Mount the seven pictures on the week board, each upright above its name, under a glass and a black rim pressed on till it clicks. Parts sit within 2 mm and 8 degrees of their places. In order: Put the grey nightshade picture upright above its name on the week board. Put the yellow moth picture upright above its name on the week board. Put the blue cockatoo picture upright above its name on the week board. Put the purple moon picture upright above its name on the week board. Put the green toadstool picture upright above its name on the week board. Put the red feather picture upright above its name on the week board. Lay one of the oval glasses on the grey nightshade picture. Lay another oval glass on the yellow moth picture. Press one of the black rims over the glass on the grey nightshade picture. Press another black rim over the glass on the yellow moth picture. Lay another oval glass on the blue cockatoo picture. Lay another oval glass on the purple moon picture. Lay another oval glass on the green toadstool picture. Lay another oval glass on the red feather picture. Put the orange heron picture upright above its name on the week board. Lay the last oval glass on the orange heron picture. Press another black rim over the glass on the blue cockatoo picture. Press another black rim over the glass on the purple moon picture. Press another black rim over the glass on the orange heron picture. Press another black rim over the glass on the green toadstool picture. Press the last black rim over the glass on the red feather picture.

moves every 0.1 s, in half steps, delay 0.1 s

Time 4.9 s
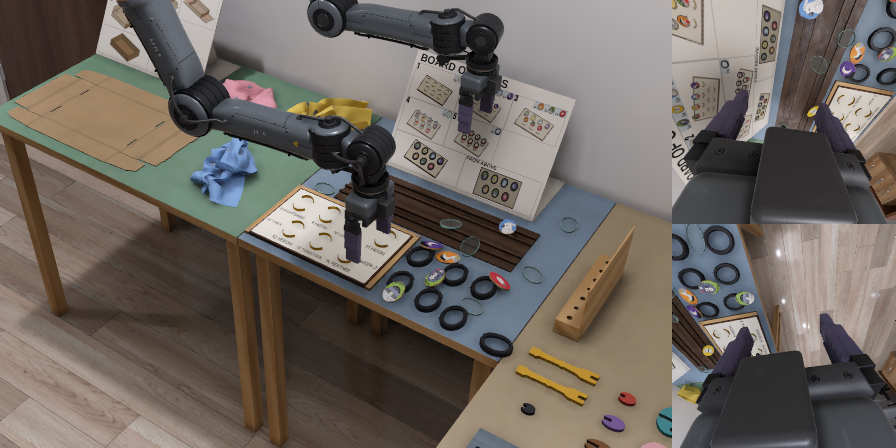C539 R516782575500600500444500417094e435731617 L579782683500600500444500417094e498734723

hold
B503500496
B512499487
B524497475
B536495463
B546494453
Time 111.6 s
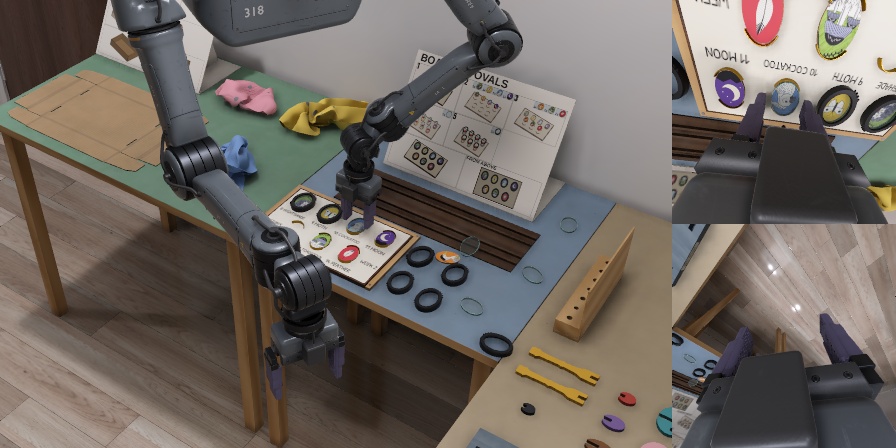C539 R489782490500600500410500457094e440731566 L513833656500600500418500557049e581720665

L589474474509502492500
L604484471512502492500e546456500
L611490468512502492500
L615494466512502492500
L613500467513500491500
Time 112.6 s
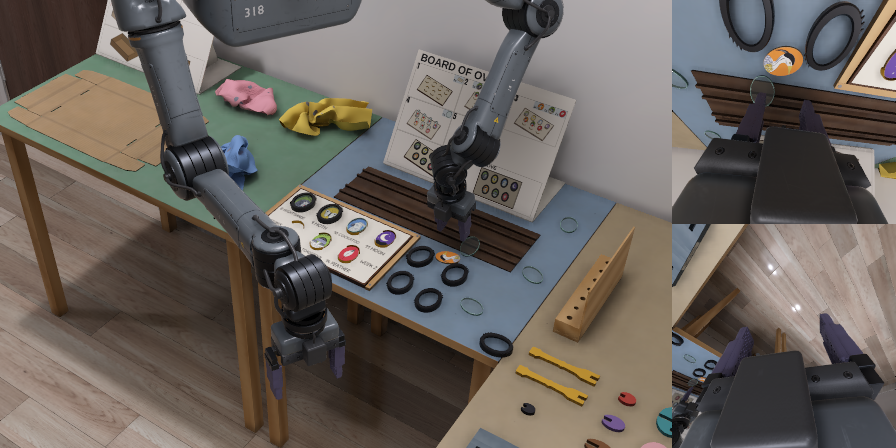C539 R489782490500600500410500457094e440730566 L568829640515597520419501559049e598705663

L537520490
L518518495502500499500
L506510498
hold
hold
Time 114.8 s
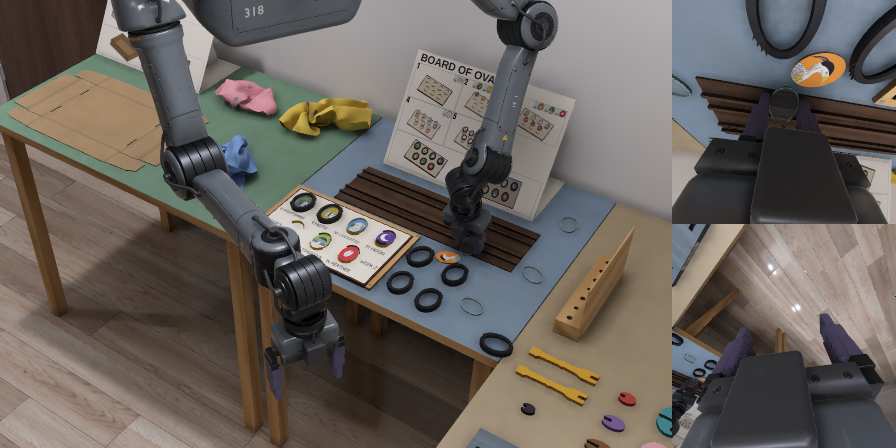C539 R489782490500600500410500457094e440731566 L576838639517596523418500557039e595709658

L448460506492500506500
L420468513488500508500
L399478515485500510500
L389490514483500511500
L389498514485500513500e485514510
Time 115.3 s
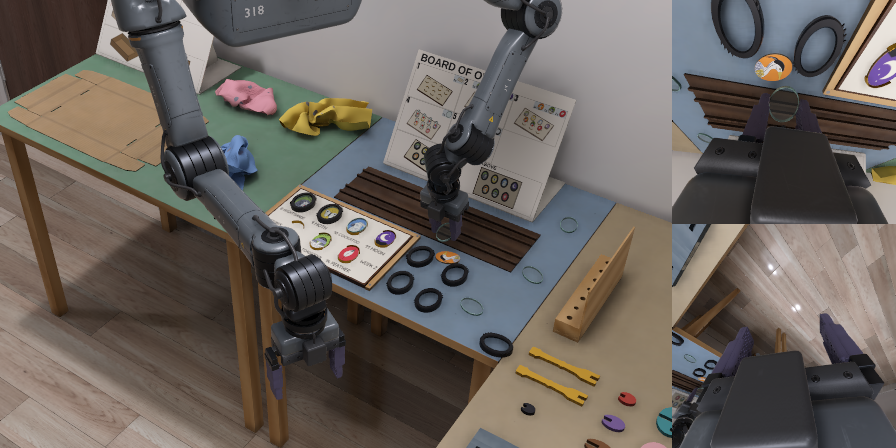C539 R489782490500600500410500457094e440731566 L559829641511598515418501557039e597705665

L395504513486500512500e481522503
L410510510487500509500e477526501
L427518510488500508500
L446522510492500506500
L469522504495500503500
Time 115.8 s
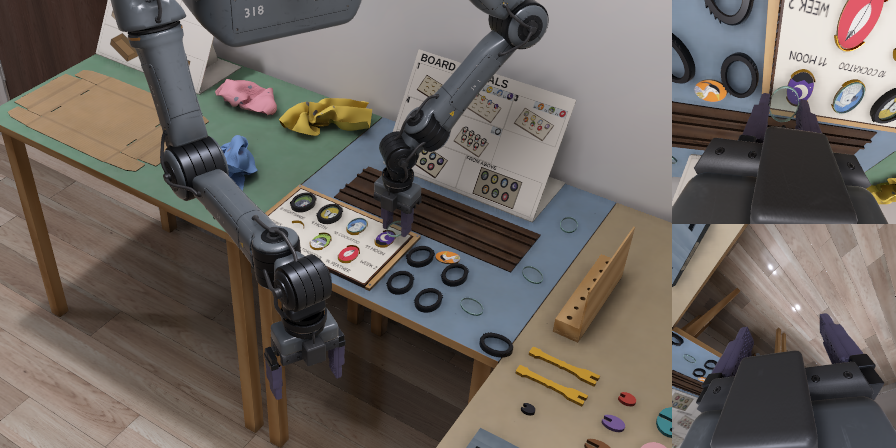C539 R489782490500600500410500457094e440731566 L533831644502600502418500557039e591711666

L484520501497500502500
L496512501
L498506501
hold
hold
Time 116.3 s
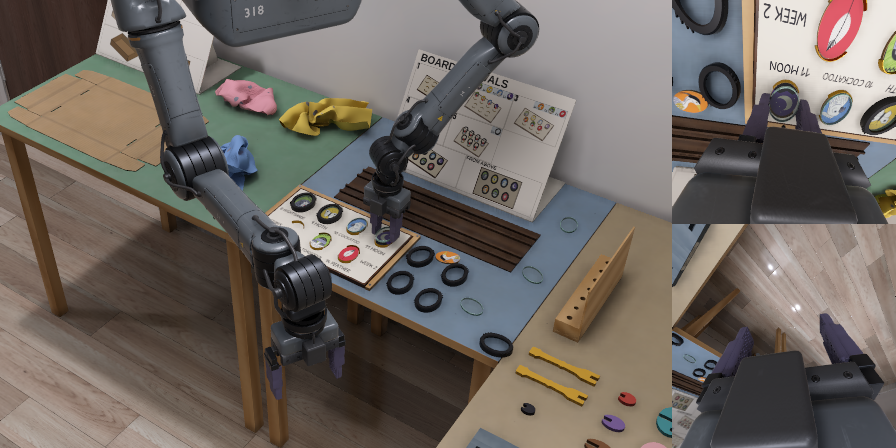C539 R489782490500600500410500457094e440731566 L528835645500600500418500557039e588715666

hold
L502504499
L502510499
L500512500
L498510501
hold
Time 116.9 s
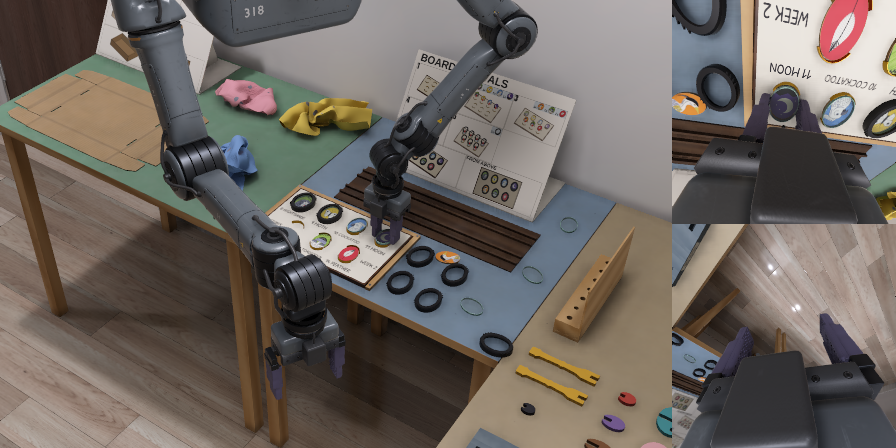C539 R489782490500600500410500457094e440731566 L528837645500600500418500557039e587716665

hold
hold
L500500500500500500510
hold
hold
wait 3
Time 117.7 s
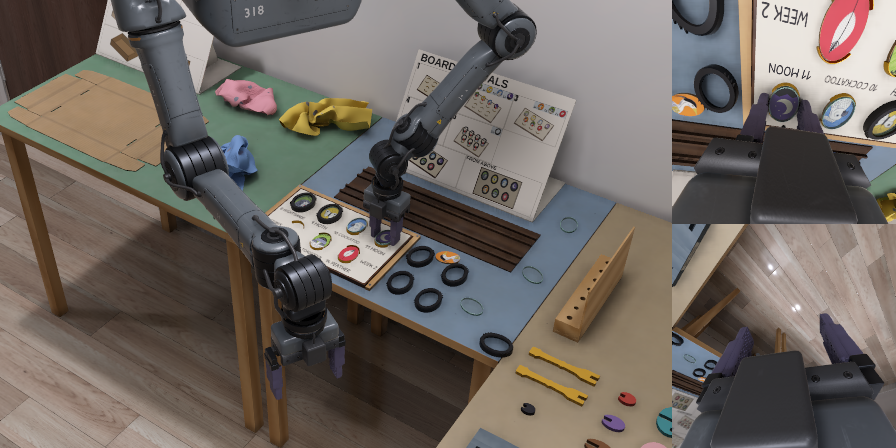C539 R489782490500600500410500457094e440731566 L528837645500600500418500557049e586716665

L500498500
L502482499
L506468494500496500500
L520468479500484500500
L537474458500472500500
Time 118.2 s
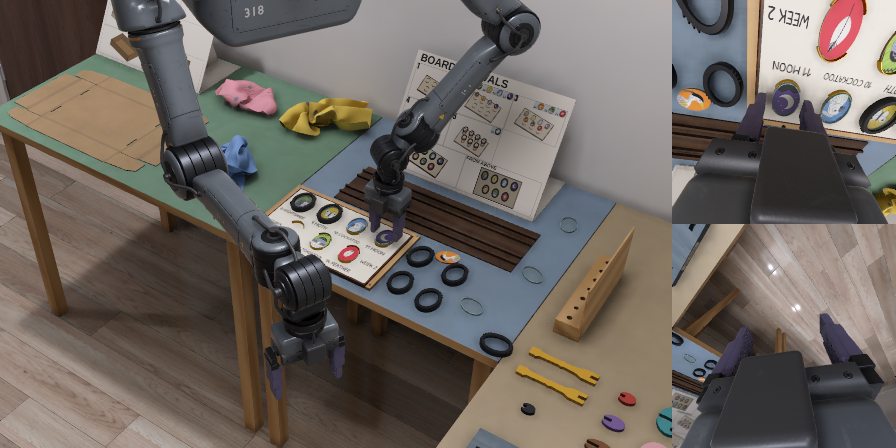C539 R489782490500600500410500457094e440731566 L529833644500600500416500554049e588714666

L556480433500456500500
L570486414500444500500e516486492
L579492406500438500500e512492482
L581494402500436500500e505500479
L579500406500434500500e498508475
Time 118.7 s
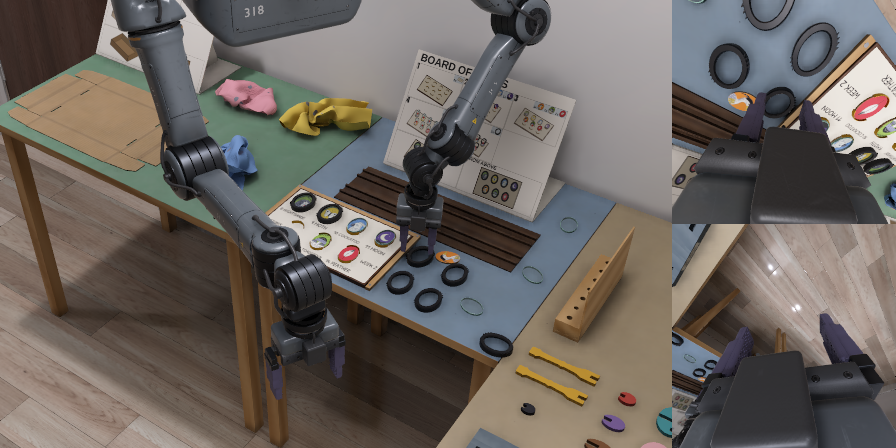C539 R489782490500600500410500457094e440730566 L547828623500600500400500509049e593710666

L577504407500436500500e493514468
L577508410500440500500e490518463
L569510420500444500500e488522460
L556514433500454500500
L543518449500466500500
